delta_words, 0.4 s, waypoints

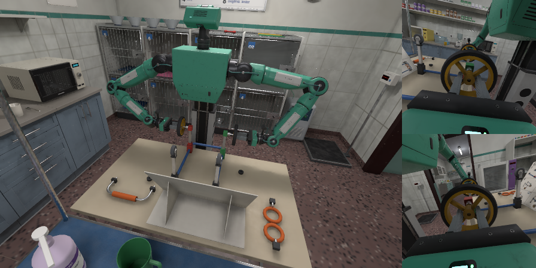R -99 576 1018, 98 -1 -22, -22 0 -98, 30. L 240 576 940, -98 0 22, 22 0 98, 30. Base. Camera 761, 3 52 85, 100 -5 0

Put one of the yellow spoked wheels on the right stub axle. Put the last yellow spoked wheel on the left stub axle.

R right 10 up 1 near 2 tipleft 1 close 9 L left 10 away 2 tipaway 0 close 9 B500500500
